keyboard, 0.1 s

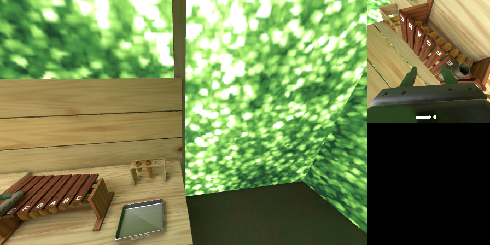R -735 503 312, 23 61 76, -56 72 -41, 62. Base. Camera 808, 0 41 91, 100 0 0

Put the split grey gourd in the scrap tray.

> a4 w2 k3 e2 j2
